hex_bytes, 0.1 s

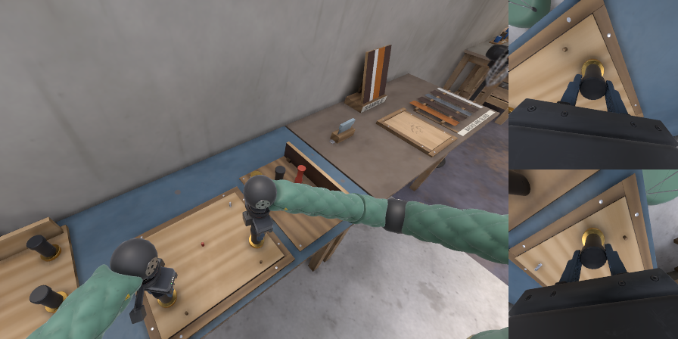R 32 704 378, 1 100 0, 36 0 -93, 42. L -231 704 194, 0 100 0, -99 0 12, 42. Base. Camera 795, 2 74 68, 100 -3 0

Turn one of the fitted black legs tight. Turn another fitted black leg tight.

7FF8017F57FF8018118677F48008008007FA7F0865800800800
